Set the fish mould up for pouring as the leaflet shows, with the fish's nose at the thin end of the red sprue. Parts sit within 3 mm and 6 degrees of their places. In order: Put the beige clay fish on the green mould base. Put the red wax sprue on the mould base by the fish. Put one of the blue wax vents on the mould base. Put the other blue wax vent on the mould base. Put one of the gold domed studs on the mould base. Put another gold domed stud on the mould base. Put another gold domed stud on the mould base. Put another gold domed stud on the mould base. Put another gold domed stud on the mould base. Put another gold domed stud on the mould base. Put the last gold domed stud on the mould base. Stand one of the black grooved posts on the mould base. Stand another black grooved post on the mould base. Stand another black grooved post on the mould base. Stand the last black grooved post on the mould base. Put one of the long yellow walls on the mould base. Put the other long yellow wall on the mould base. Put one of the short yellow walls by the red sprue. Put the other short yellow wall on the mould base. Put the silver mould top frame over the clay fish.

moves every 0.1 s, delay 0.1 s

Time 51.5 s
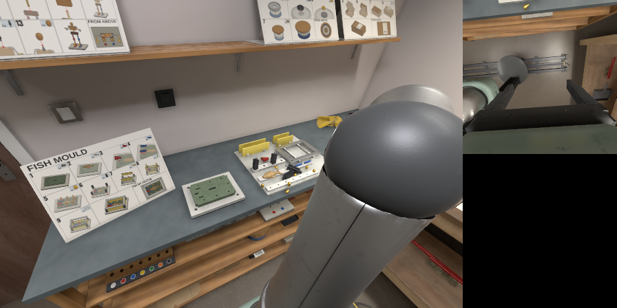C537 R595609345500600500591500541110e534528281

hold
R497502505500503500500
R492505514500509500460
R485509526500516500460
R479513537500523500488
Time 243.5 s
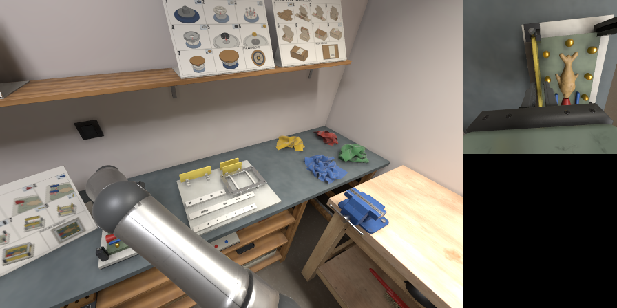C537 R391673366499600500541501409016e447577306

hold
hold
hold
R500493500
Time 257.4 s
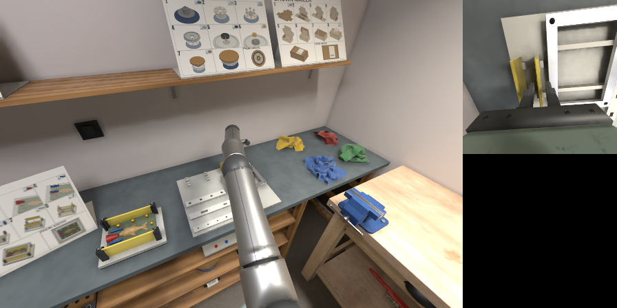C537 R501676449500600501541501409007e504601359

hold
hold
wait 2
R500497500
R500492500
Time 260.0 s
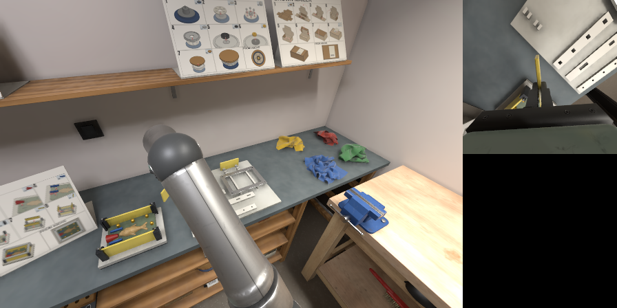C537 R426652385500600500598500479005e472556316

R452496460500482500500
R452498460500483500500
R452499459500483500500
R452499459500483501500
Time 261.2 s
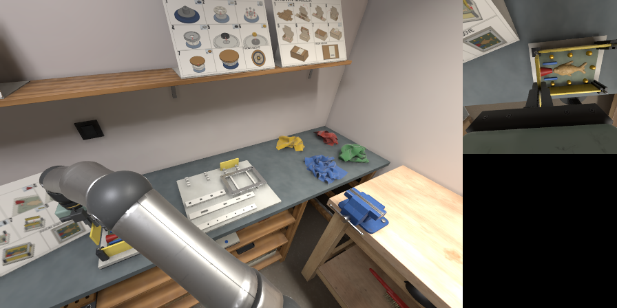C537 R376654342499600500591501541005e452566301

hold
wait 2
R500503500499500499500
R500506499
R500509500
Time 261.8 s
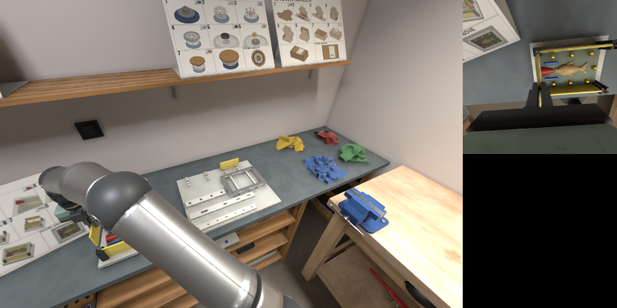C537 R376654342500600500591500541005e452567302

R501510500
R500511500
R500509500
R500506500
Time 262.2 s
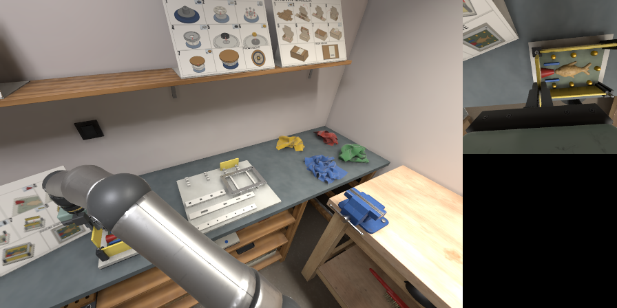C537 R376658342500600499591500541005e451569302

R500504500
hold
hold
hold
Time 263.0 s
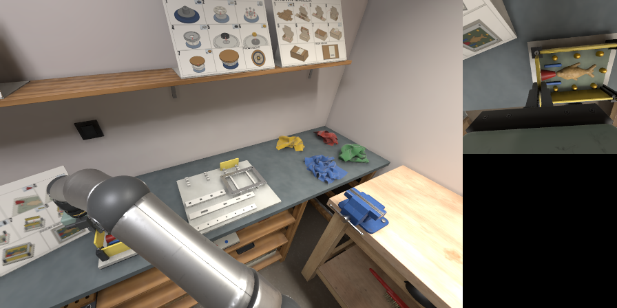C537 R376664342500600499591500541005e450570302

R500520500
R501518500
R500512500
R500506500
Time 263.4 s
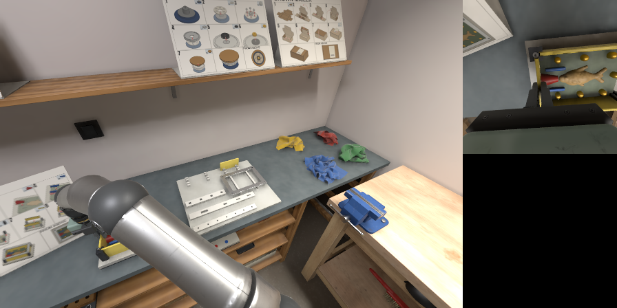C537 R376673342500600499591500541005e448574304

hold
hold
R500501500499500499511
R500500500
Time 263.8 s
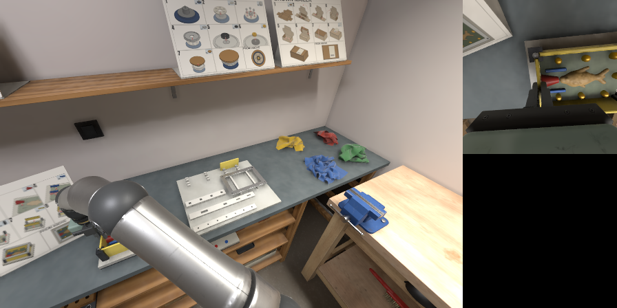C537 R376673342500600500591500541005e448574304

R500500500500500500500
hold
hold
hold
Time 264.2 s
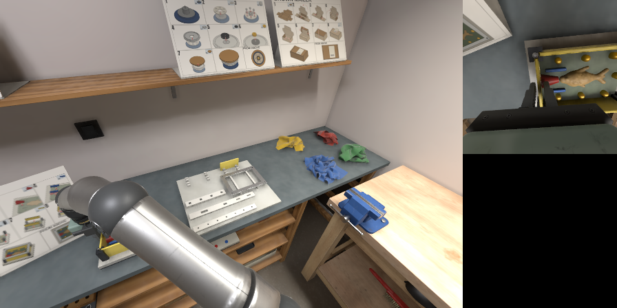C537 R376673342500600499591500541016e447575304

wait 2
R500490500
R500480500
R500474500
R500476500
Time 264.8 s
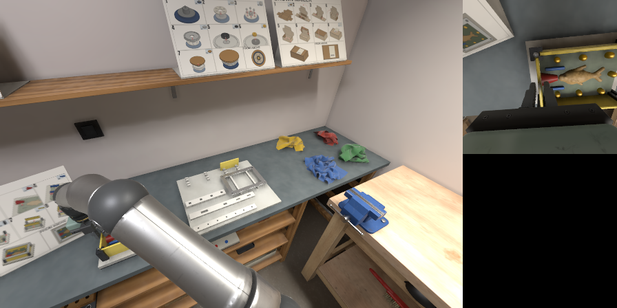C537 R376669342500600499591500541016e448573303

R501485500
hold
hold
hold
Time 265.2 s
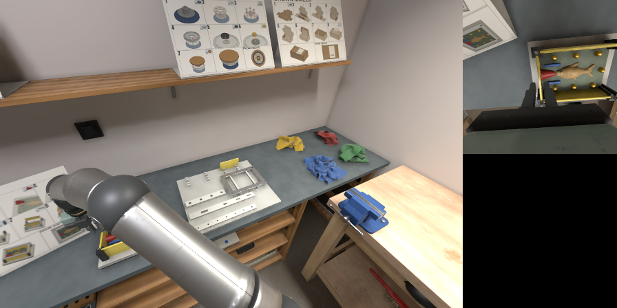C537 R376662342500600499591500541016e450570302

hold
B500492500
B500477500
B500462500
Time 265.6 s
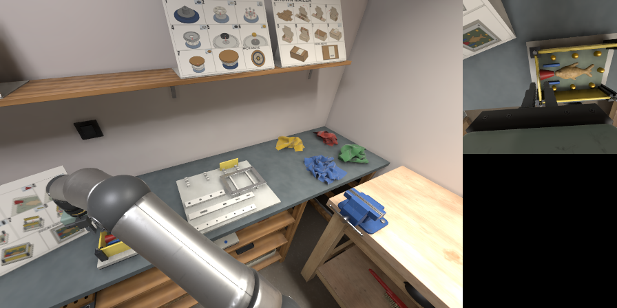C537 R377662342500600499591500541016e450570302

B500452500
B500447500
B500448500
B500456500
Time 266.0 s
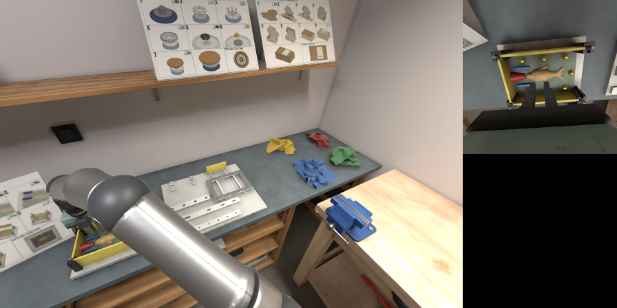C537 R376662342500600499591500541016e450570302

B500468500
B500484500
hold
R498501499
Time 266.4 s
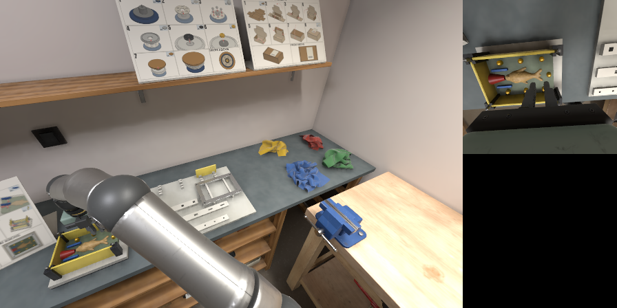C537 R376662342500600499591500541016e450570302

hold
hold
hold
R501500501
R507499508500496500500
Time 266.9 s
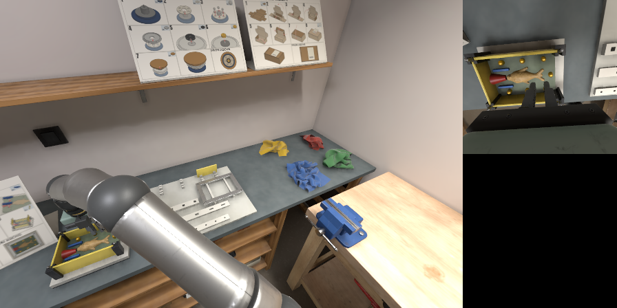C537 R376662342500600499591500541016e450570302

R515498517500492500506
R525498529500488500500
R533497538500483500500
R538496544500480500500
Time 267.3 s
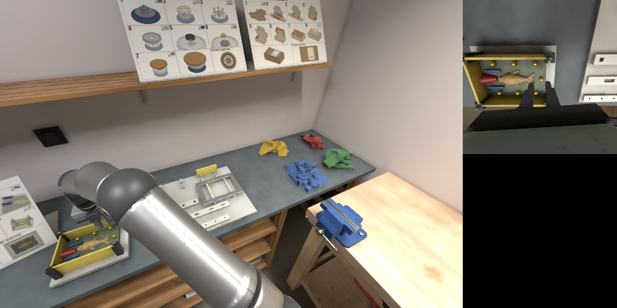C537 R383662350500600499586500551022e454568307

R541497546500479500500
R542497547500479500500
R542498548500479500500
R542499548500479500500
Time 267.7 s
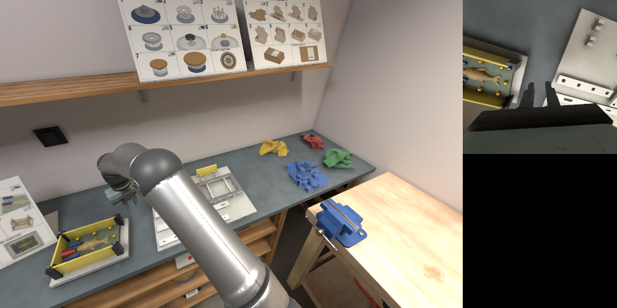C537 R401660370500600499566500575022e464564318

R541500548500479500500
R542501548500479500500
R542502547500479500500
R542502547501479500500
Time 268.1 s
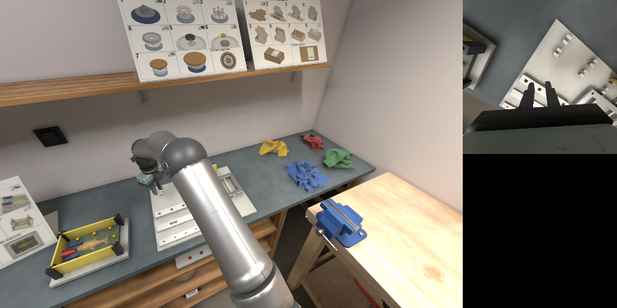C537 R422660394500600499534501594022e478567333

R541503547501479500500
R541504548500479500500
R541506548500479500500
R542507548500478500500
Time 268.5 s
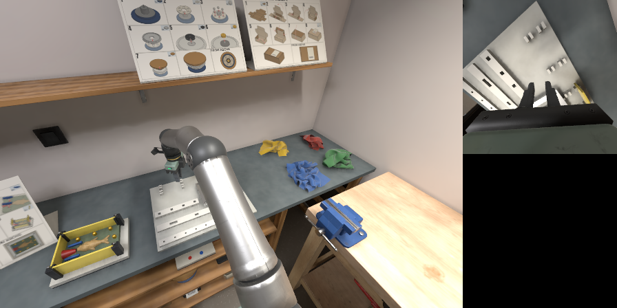C537 R438661412500600500506500600022e485573342

R541506547500479500500
R539507545501480500500
R535507540501482500500
R528505531501486500500
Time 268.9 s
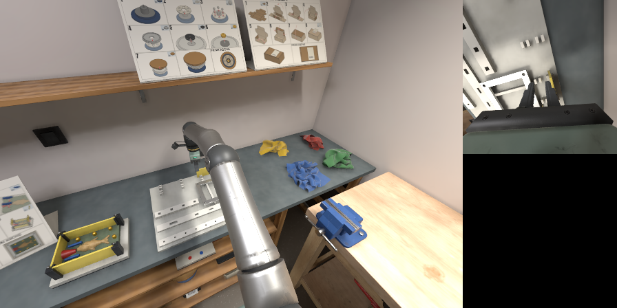C537 R458665435500600500471500596022e495594355

R518504522500491500500
R509501511500495500500
hold
R500499500
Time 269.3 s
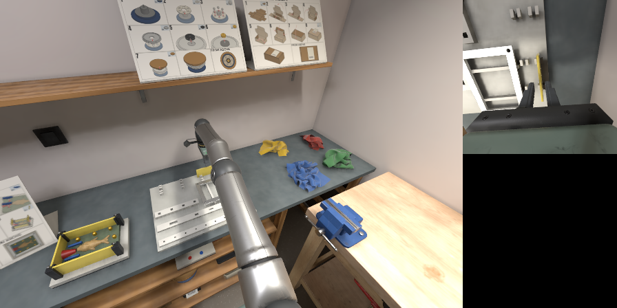C537 R465666443500600499459501591022e495605358

hold
R499502500
R499507499
R499513500
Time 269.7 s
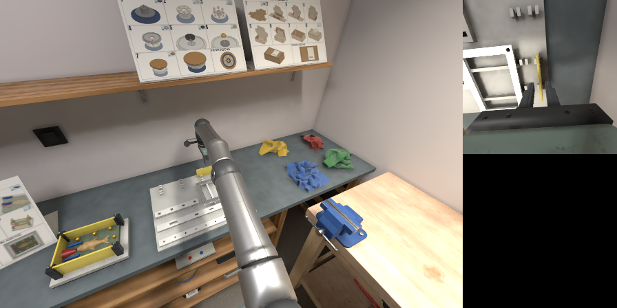C537 R465666443500600500459500591022e495605358

R499519501
R499522500501500500500
R499518500
R500509500
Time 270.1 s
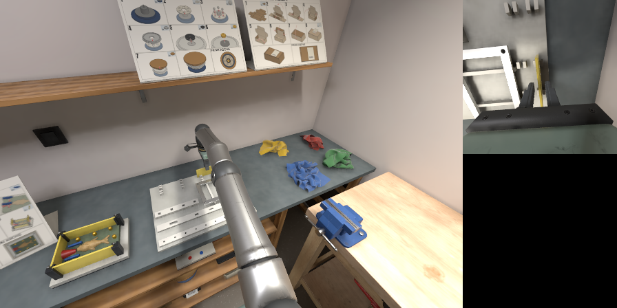C537 R465675443500600500459500591022e496607358

R500505500
hold
hold
R500500500500500500478
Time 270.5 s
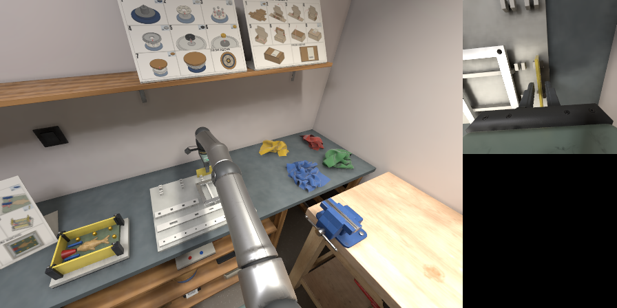C537 R465677443500600501459499591022e496607359

hold
hold
hold
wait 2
R500495500
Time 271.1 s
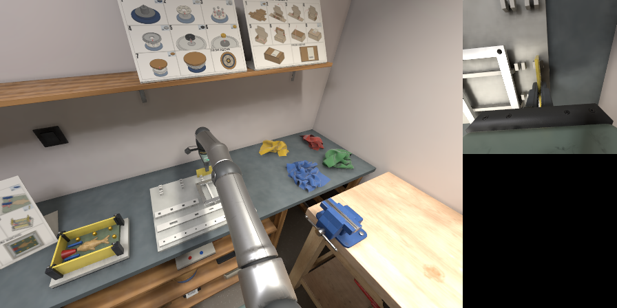C537 R465677443500600501459500591005e496607358

R499490500
R499483499
R497478497500501500500
R492477490500505500500
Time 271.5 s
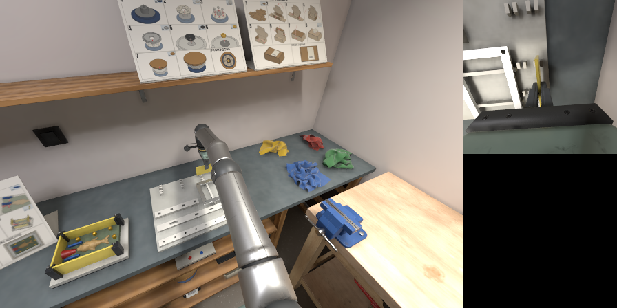C537 R464670443500600501460499592005e496603358

R485479481500509500500
R475482469500514500500
R467485459499519500500
R462487453499522500500
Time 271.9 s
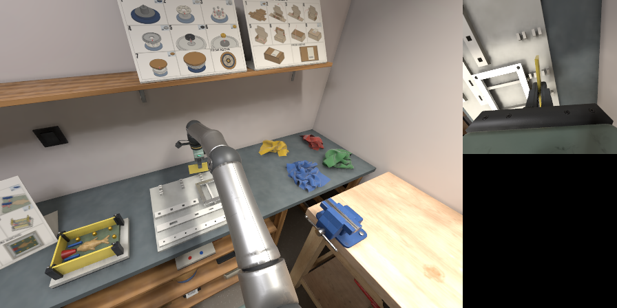C537 R453662430500600501480499598005e493583350

R461488451500523500500
R460488449500524500500
R459488449499524500500
R458490449499524500500
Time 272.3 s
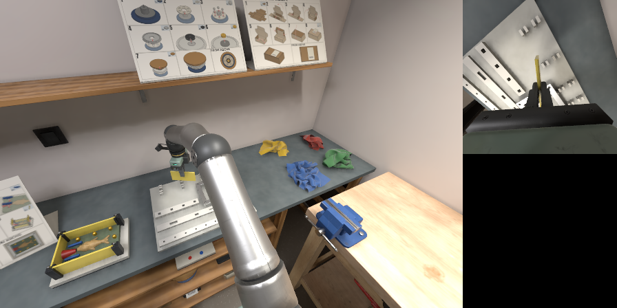C537 R435657407500600501517499599005e485568337

R459492448499524499500
R458493448500524500500
R458494449500525500500
R459494448499525500500
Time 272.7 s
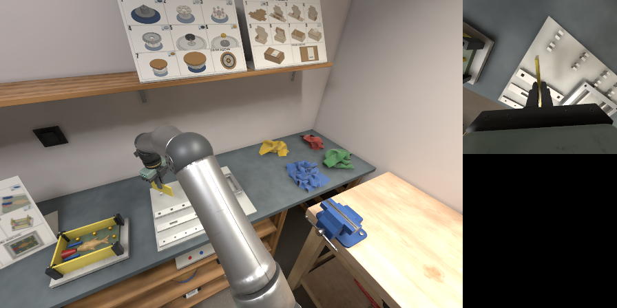C537 R419654387500600500548499588005e477562327

R459495449499524500500
R459497449500524500500
R458498449500524500500
R462500453500522500500
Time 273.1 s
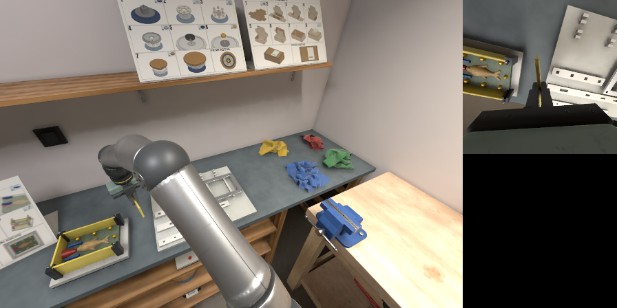C537 R401652364501600500577500564005e468559314

R467503459500519500500
R477505471500514500500
R486506482500508501500
R494504493499504501500
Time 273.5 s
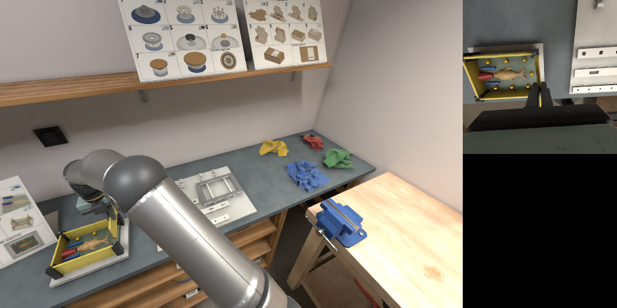C537 R388654348500600500591500542005e459560304

hold
R500500500500500500500
hold
R500500500
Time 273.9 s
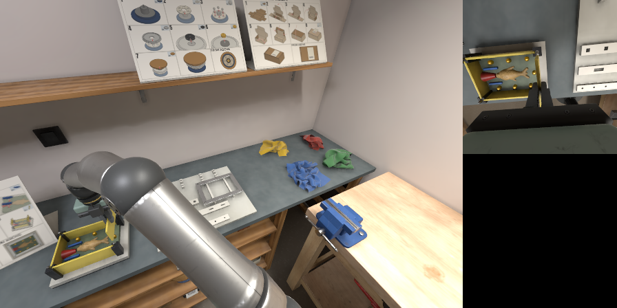C537 R387654347500600499591500541005e458561304

R500502501
R500505501
R500509500
R501511500
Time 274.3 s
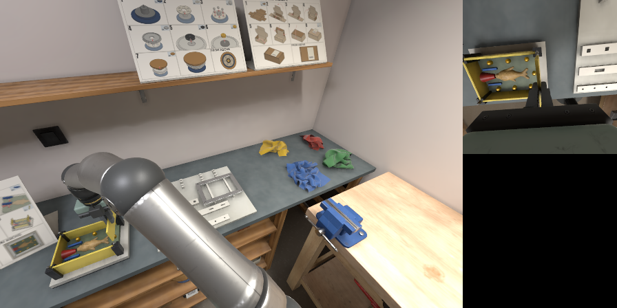C537 R387656347500600499591500541005e458562305

R500510500
R500508500
R500506500
R500504500
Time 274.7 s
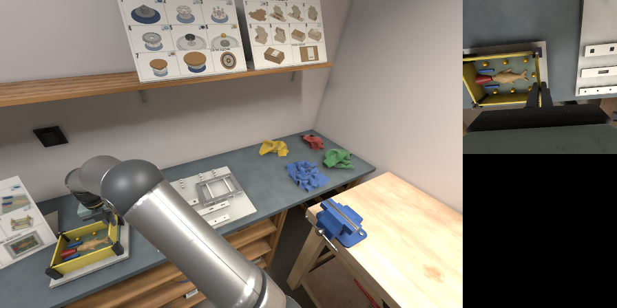C537 R387660347500600499591500541005e457563305

R500502500
hold
hold
R500505500
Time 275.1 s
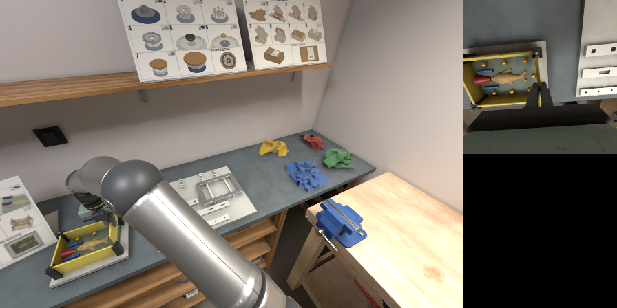C537 R387661347500600499591500541005e457563305

R500512500
R500518500
R500521500
R500521500
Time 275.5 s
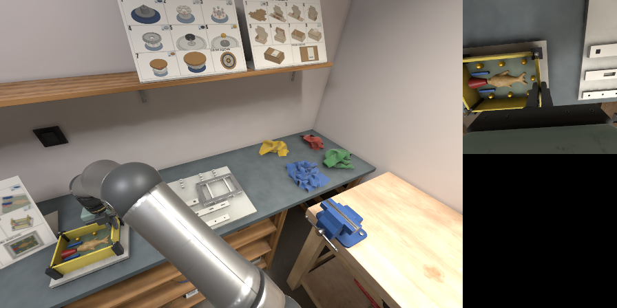C537 R387667347500600499591500541005e456565306

R500517500
R500512500
R500507500
hold
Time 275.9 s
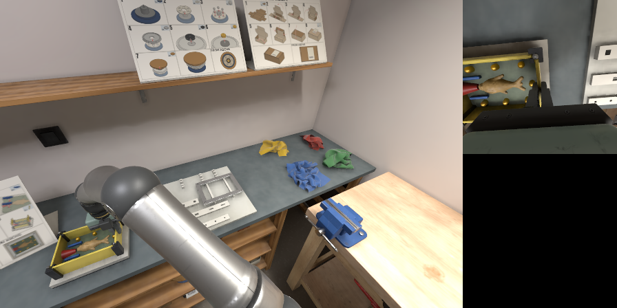C537 R387674347500600499591500541005e454569307

hold
hold
R500501500500500500511
R500500500
hold
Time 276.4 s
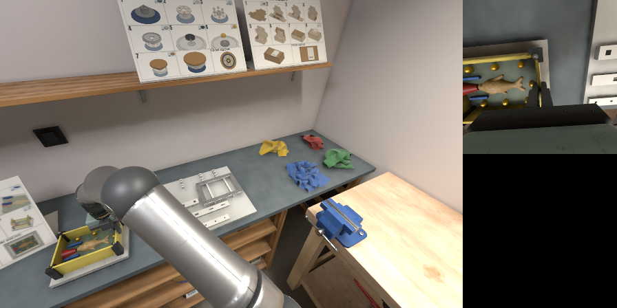C537 R387674347500600500591500541016e453569307

hold
hold
hold
hold
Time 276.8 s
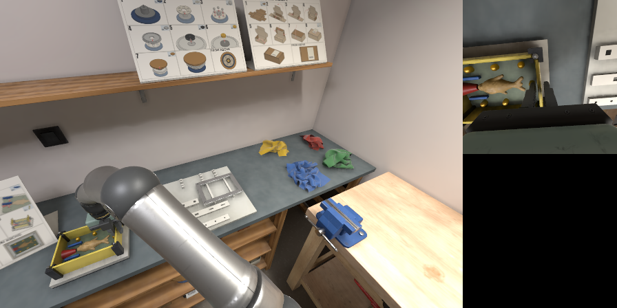C537 R387674347500600500591500541016e453568307

R500494500
R500487500
R503479501500499500500
R507476504500497500518
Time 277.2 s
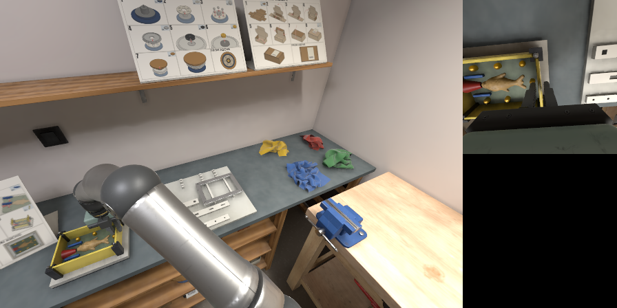C537 R388668347500600500591500541016e455566306

R518479509500492500500
R530485514500487500500
R543492522500481500500
R553498527500477500500
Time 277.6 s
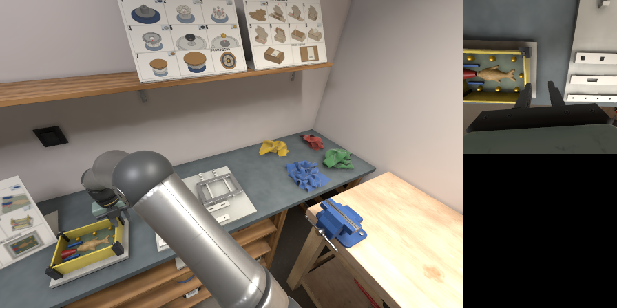C537 R400661354500600500581500558034e465557309

R557501528500475499500
R558502529500474499500
R558503529500474500500
R559504529500475500500
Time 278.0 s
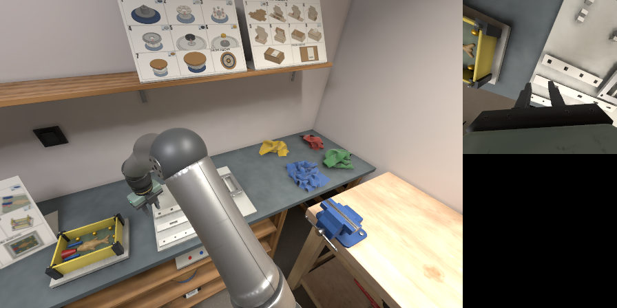C537 R423662365500600500557500582034e476552315

R559506529500475500500
R558507529500474500500
R558508529500474499500
R558509529500474499500
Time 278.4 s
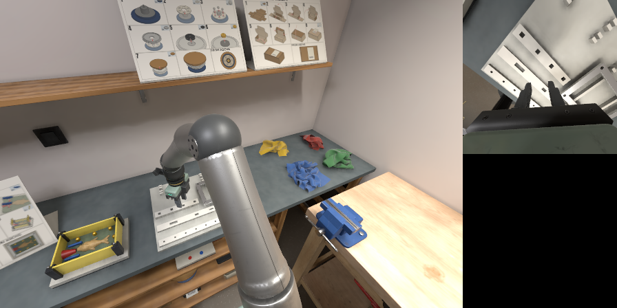C537 R449665378500600500521500598034e492549322

R558511529500475500500
R557512529500475500500
R555512527500476500500
R550511525500478500500
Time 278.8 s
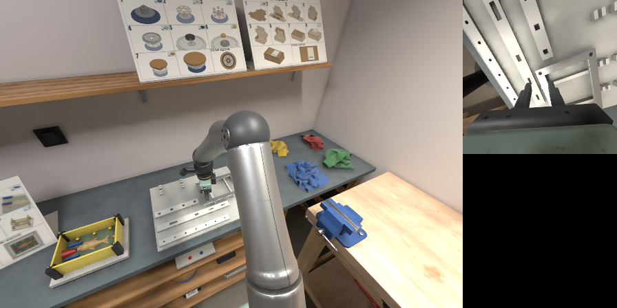C537 R478670392500600500477500597034e511552332

R539509519500483500500
R526506513501488500500
R512503507501494500500
R504501502
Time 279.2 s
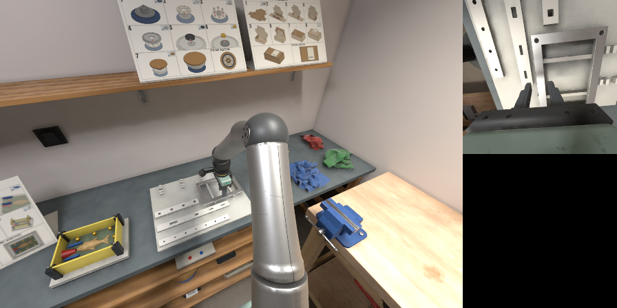C537 R490673399499600500459499591034e519555336

hold
hold
R500506500
R500513500
R500519501
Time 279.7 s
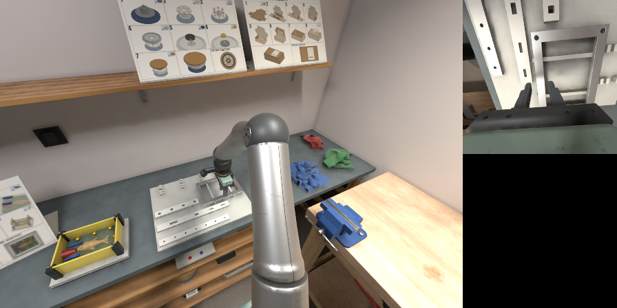C537 R490674399500600500459499591034e518555337

R500520501
R500516500
R500510500
hold
